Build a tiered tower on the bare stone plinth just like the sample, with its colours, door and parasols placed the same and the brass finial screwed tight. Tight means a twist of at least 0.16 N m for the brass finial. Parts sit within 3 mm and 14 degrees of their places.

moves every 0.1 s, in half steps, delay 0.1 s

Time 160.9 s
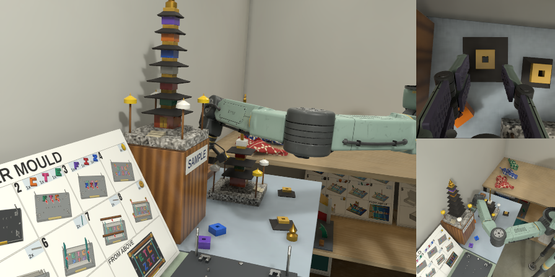C512 R483595524460591509523500597040e551536439

R490524502
R495516503
R496508502
hold
hold
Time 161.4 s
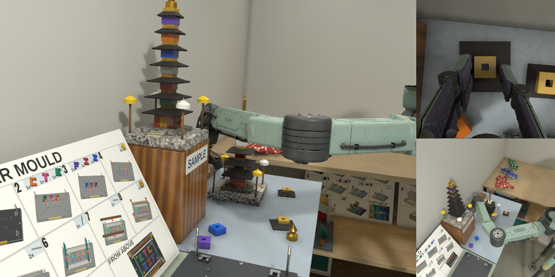C512 R481599525460591510523499597034e550538440

R500500500500500500486
hold
hold
hold
hold
hold
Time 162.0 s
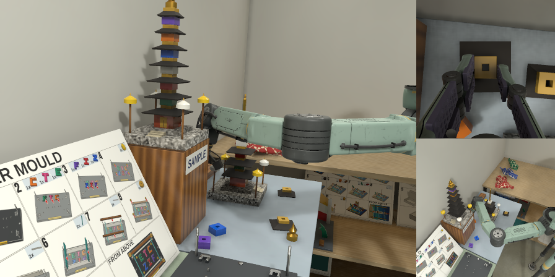C512 R481599525460591510523499597028e550538440

hold
R500500500500500500490
hold
hold
hold
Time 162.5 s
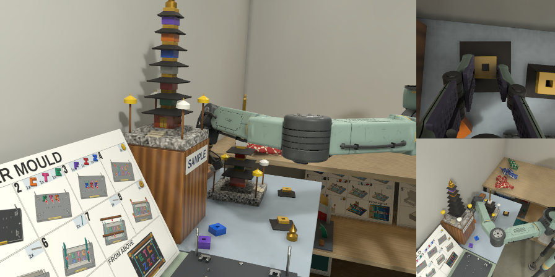C512 R481599525460591510523499597027e550538440

hold
R501480502
R502458504
R505424511
R511400519499500503500
R518382525501502506500
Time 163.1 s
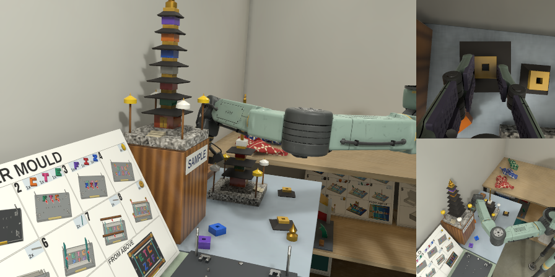C512 R482587526460591510523499597027e550530441

R525380526502502508500e505446506
R529382524501504506500
R534380526501504506500
R541382525
R545382525501504502500
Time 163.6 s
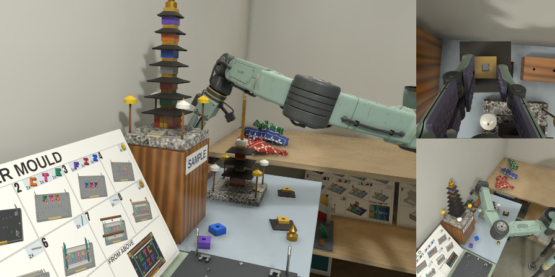C512 R490556533454588512525500597027e553514444

R550388521499504498500
R555390518497504495500
R566392518498504492500
R575398518498504492500
R586408513497502493500
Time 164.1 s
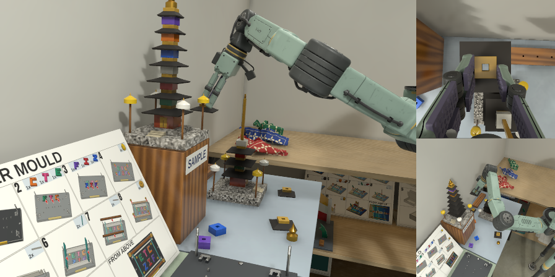C512 R505527538458590513529500596027e557499449

R595420509497502495500e519456513
R596450501
R590480498
R564510494
R534526497
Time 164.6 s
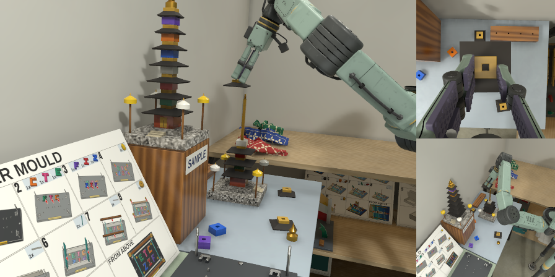C512 R528512539460591513530500595027e561492448

R512524497
R502510499
R500502500
hold
hold
hold
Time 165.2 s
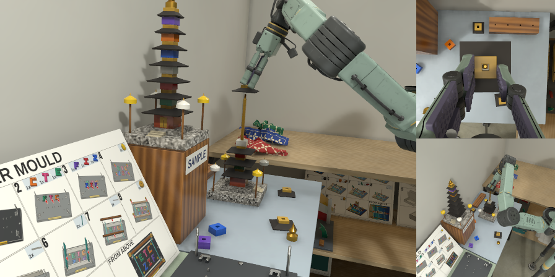C512 R531516539461591512530500595027e561493447

R500508500
R497516499
R497522499
R500522500
R502524499
R500528500
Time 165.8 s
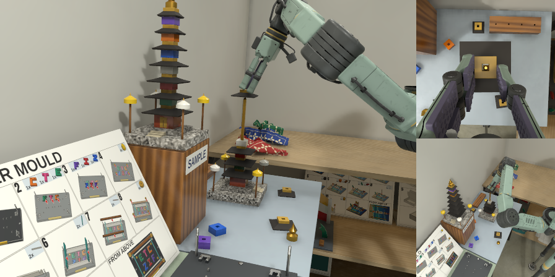C512 R531521539461591512530500595027e560495446

R500538500
R500552500
R500570500
R500582500
R500584500
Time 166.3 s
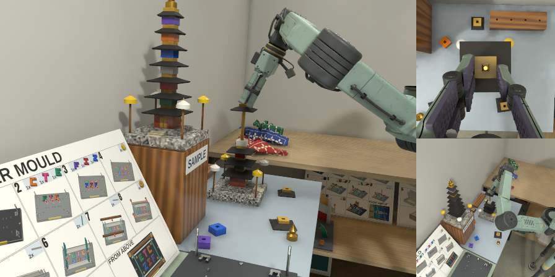C512 R531535539460591512530500595027e558501443

R500578500
R500564500
R500548500
R500532500
R500518500
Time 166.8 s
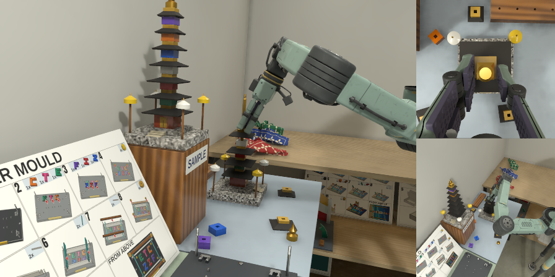C512 R531552539461591512530500595027e556508441

hold
hold
R500500500
hold
R500500500500500500515
R500500500500500500513
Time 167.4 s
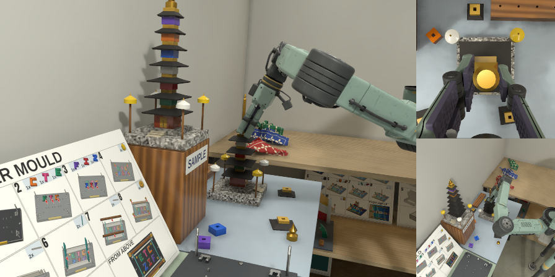C512 R531554539461591512530500595027e556508441

hold
hold
hold
hold
R514494491
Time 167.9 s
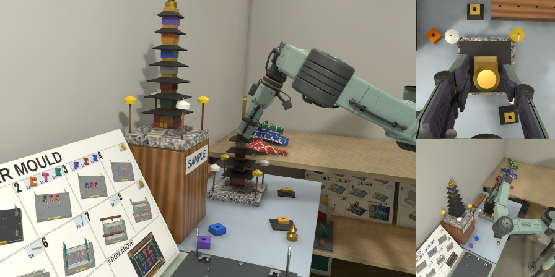C512 R531554539461591512530500595040e556508441

R527488478
R523486454
R505488431500496500504
R482500411500484500500
R467514401501474502500e539522428
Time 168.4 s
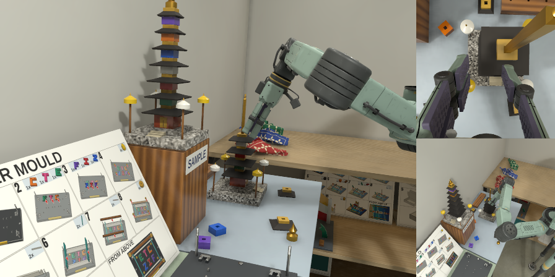C512 R533551525460591511525500597045e562509429

R458530401500462504500e536522436
R457538403500456504500
R459548409499452503500
R465554411499452503500
R468562413499452503500
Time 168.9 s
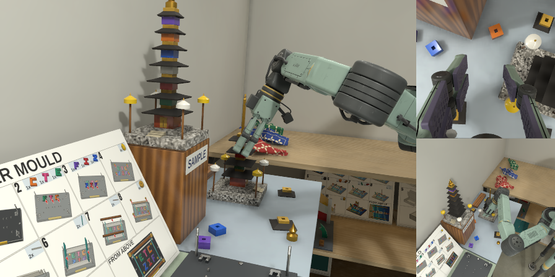C512 R523562500456590495487499599044e571514416

R474566417498452501500
R479572422499452498500
R482578424500454500500
R486582432500462500500e509542481
R486584442499472498500
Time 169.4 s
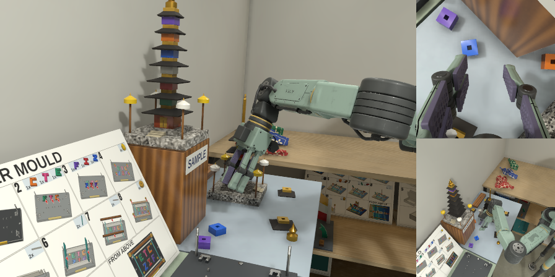C512 R517581480462590478449500586044e574521410

R488568459499484498500
R489546476
R496524491
R499508498
hold
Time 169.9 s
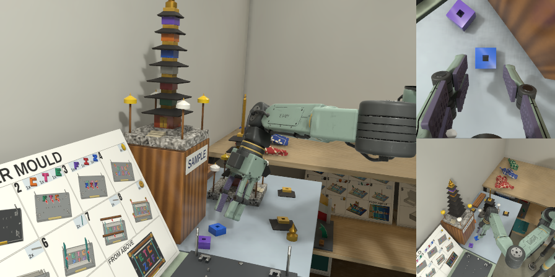C512 R515593474464590475443500582044e575526408

hold
R494510496
R488522493
R485532492501498502500
R487532491501498502494
R490524494
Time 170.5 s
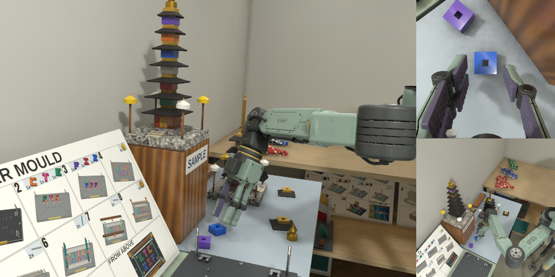C512 R513597472464590475442500582044e575529408

R493514494
hold
hold
R500500500500500500486
hold
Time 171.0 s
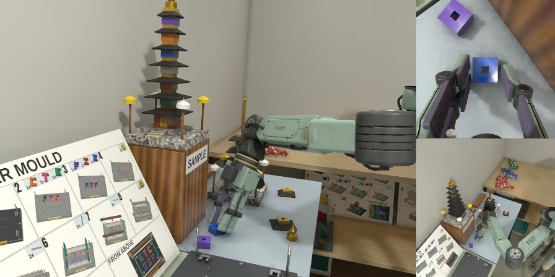C512 R511600471464590475442500582038e575530408

R500502500
hold
hold
hold
R500502500500500500490
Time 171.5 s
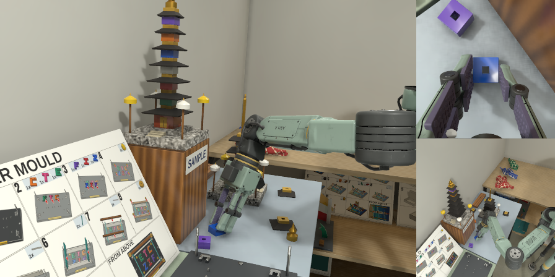C512 R511600471464590475442500582031e575530408

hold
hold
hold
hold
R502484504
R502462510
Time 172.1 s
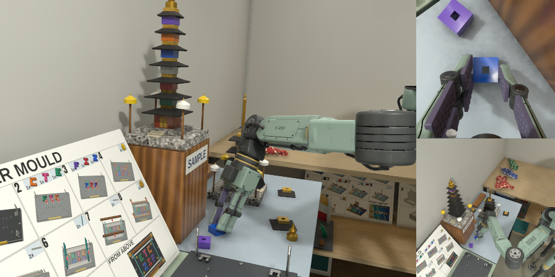C512 R511600471464590475442500582031e575529408

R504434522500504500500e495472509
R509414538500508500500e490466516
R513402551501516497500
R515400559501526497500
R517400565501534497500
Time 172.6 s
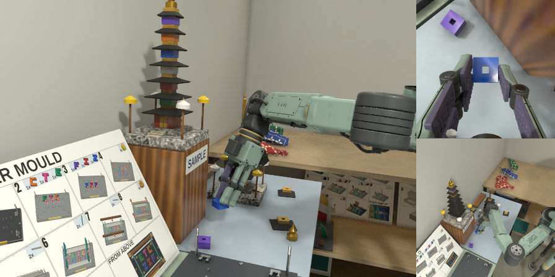C512 R514580480463590478449500586032e573519411

R518404567501538497500
R519406568501538497500
R518406571501540497500
R517410569500538500500e483474530
R518412571500538500500
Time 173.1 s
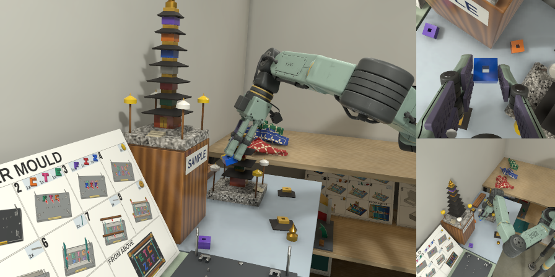C512 R519554498459591493482500598031e570509418

R521414572500538500500
R522410574501540502500
R522416574501538502500
R521416577502536504500
R520418581500530504500
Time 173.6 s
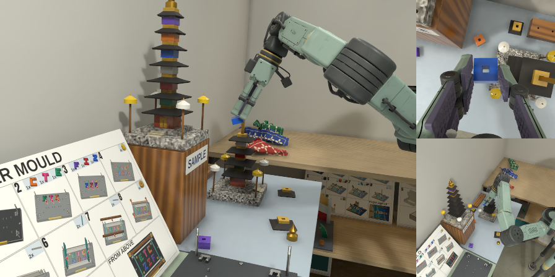C512 R524531518458591507517500599031e565501430

R523422582499522503500
R524438579501512502500
R521460568e480482565
R511490543e471512547
R505512524e475522527
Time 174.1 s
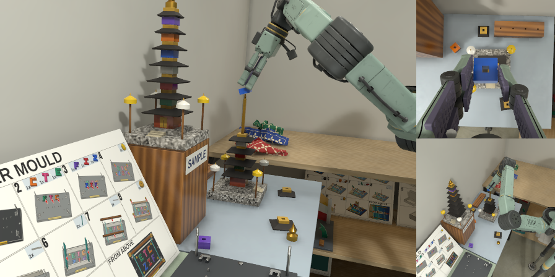C512 R530515537458590513530500596031e560495446

R502516508
R501506502
hold
hold
R502502499502500510500
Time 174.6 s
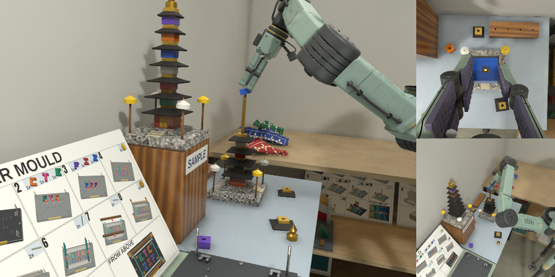C512 R530517539457590513529500596031e559496447

R504504500505500520500
R506504499505502524500
R506504499505502524500
R504504498507500523500
R504504498506500522500
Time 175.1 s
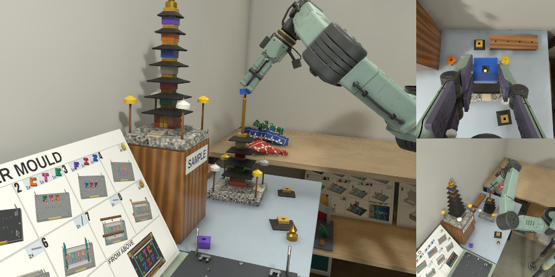C512 R532518539442580517530502595031e561496442

R504508498504500514500
R502516499
R500522500
R498526501
R500526500
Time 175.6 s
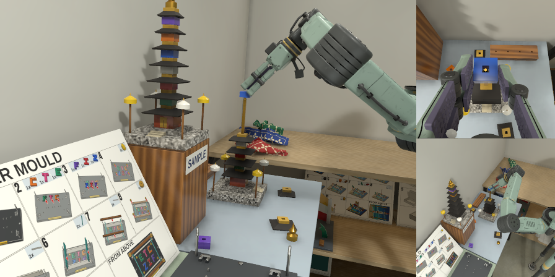C512 R532522539436574519530502595031e561497440

R500530500
R500546500
R500562500
R500574500
R502578499
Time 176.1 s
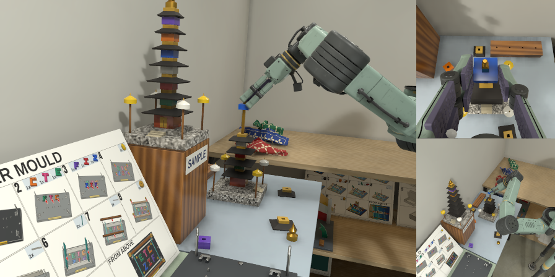C512 R532534539436574519530502595031e560502438

R502570499e488530499
R500554500e489524501
R500538500e494516501
R500520500e496508502
R502510499
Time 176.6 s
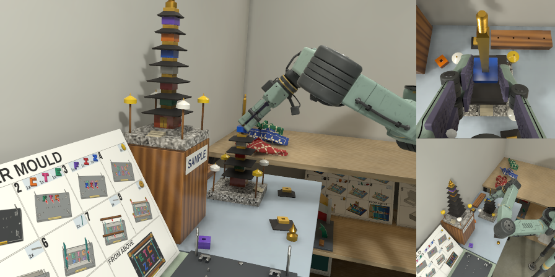C512 R532549539436574519530502596031e558507438

hold
R500502500
hold
R500502500500500500514
R500502500500500500513
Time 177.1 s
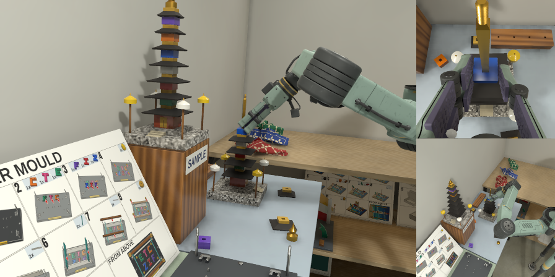C512 R532549539435574519530502595033e557507438

hold
hold
hold
hold
R514498491
R530498479
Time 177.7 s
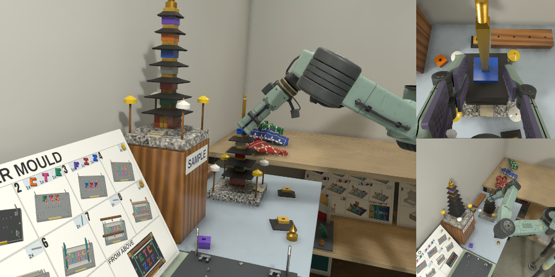C512 R532549538435574519530502595044e558507437

R542508454499498498500
R546524430497496493496
R538540416494492478500
R531552410493486466500
R523556416491484458500e527546445
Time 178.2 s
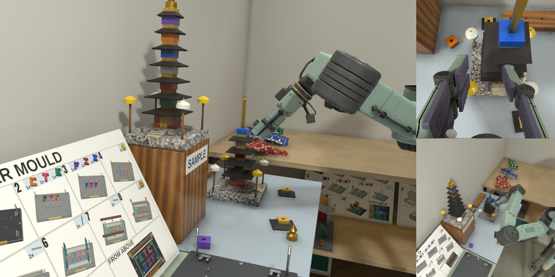C512 R542555523442580514526501597040e565512423

R521560417489482454500
R520562415490480451500
R521564417493480452500
R522568419496480453500
R522572424497482457500
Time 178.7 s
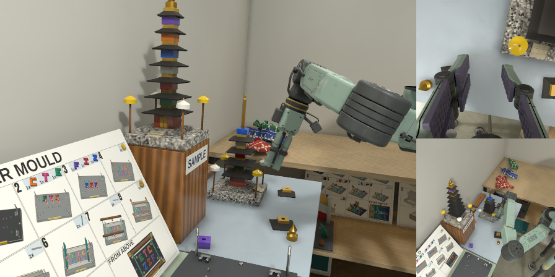C512 R548571501478598502510500600040e574525409

R522574430498486468500
R524572438499490478500
R519560456499494487500
R513544476
R505524491
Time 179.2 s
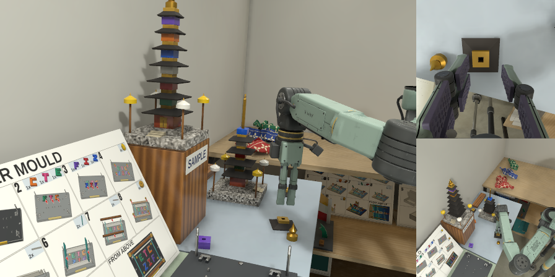C512 R553589486500600500500500600040e584536400

hold
hold
hold
R500512500
R498526501501500502500
R498534501
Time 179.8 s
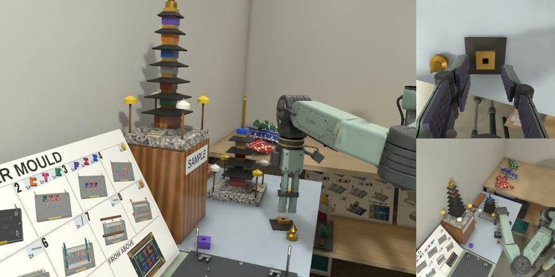C512 R554592485500600500500500600040e584538400

R499534498500502500494
R500528500
R500518500500500500500
hold
hold
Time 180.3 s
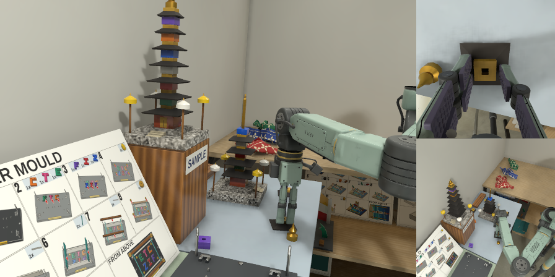C512 R553599485500600500501500600034e585541400

R500500500
R500502500500500500486
hold
hold
hold
hold
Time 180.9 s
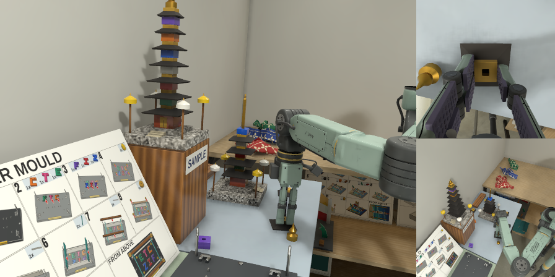C512 R553599485500600500501500600028e585541400

hold
hold
R500500500500500500490
hold
hold
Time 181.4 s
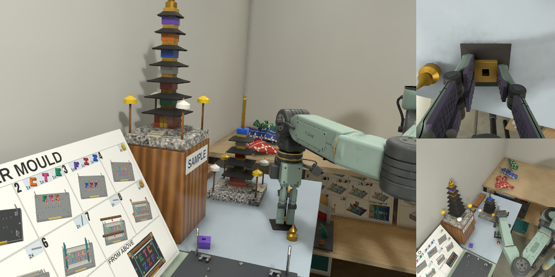C512 R553599485500600500501500600027e585541400

hold
hold
R501480502
R503458505
R506430517501500502500
R512410530500502504500e474460519
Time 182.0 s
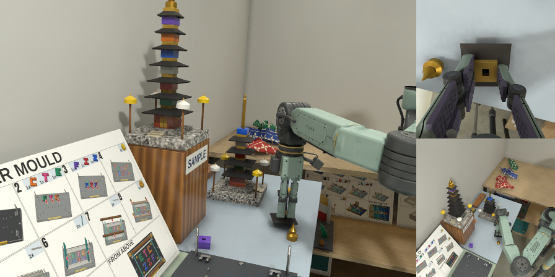C512 R554591487499600500500500600027e583536401

R516398543499506507500e462448531
R517394554500510509500e457434540
R513398560500512509500
R509396566502514508500
R504400569501514506500
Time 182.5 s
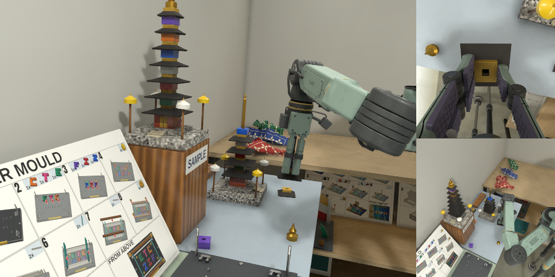C512 R558564500491600501509500600027e572520412

R497400570502512504500
R489400571501512502500
R481400573501514497500
R473404570499514494500
R464406570499514494500
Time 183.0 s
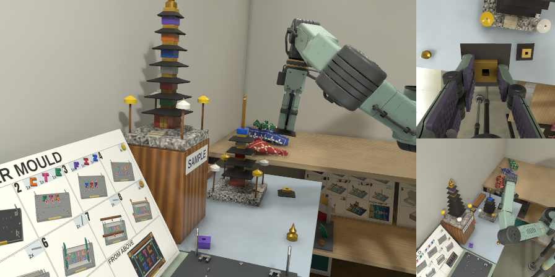C512 R554538519492600502521500598027e562504431

R453406569498512492500
R444412564498510490500
R431418561498508492500
R424430555498506496500
R423456543e495476573
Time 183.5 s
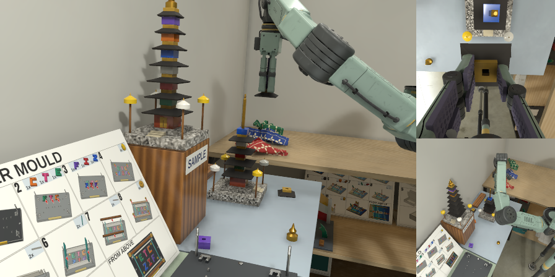C512 R539515535500600500529500596027e557494456

R429482531e494488554
R450512517e492504526
R473528508
R487524501
R496510500500500500500
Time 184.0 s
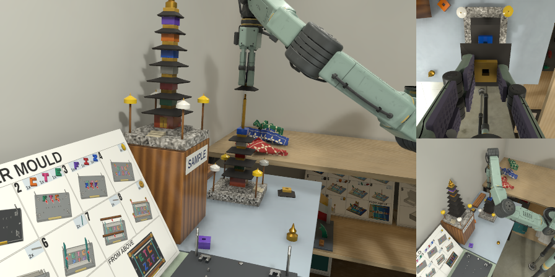C512 R528517540500600500530500596027e555495463

hold
hold
R498508501
R497516499
R497522499
R499522498
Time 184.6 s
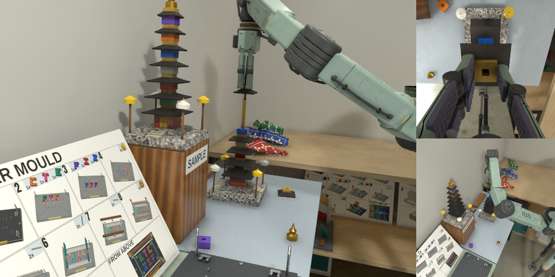C512 R528519540500600500530500596027e555496462

R500524500
R500528500
R500540500
R500554500
R500566500
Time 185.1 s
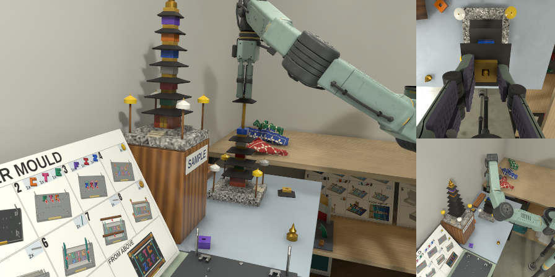C512 R528527540500600500530500596027e553501459

R500572500
R500562500
R500550500
R500532500
R500520500
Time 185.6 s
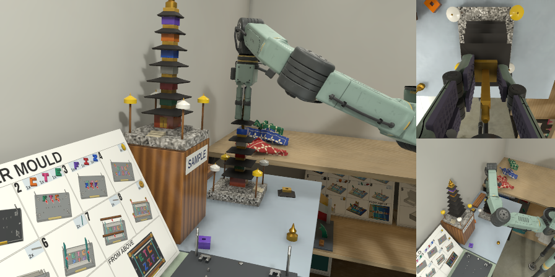C512 R528543540500600500530500596027e551508456

R500508500
R500502500
hold
hold
R500500500500500500514
R500500500500500500513
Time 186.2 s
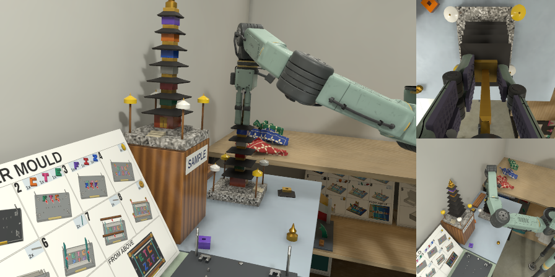C512 R528545540500600500530500596028e550509456

hold
hold
hold
hold
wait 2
R515490491
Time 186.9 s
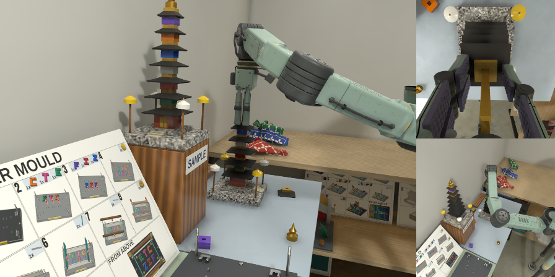C512 R528545540500600500530500596041e550509456

R528480476
R533480449501498502500
R527490425502492504504
R504516410502482508500
R477542409501470513500e538516407
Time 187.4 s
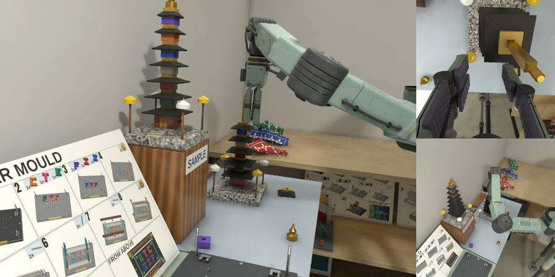C512 R534543525496600501523500597045e556509440

R450566426502462514500
R434582445501460515500
R428590465500458513500
R424594478500456513500
R422596490499458512500
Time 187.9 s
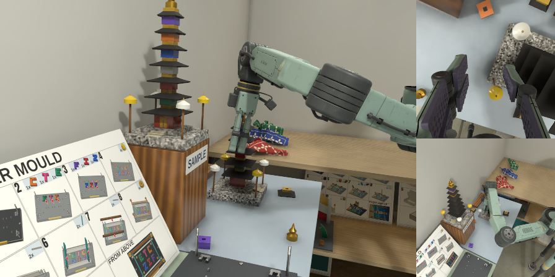C512 R517564512483599498487500599045e559516429

R422600499497458508500
R427600505498464505500
R435596508500472504500
R456576505501484502500
R475554503501492502500
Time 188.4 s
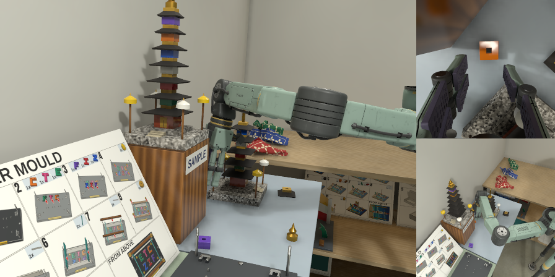C512 R501588512482598492460500592045e553526437

R487528501
R496510502
hold
hold
R495514498
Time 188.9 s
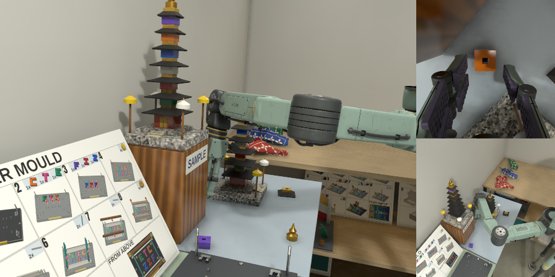C512 R499592512481598492459500591045e552528437

R492526497500502500500
R491534495
R494534496500500500494
R495528498
R497518499
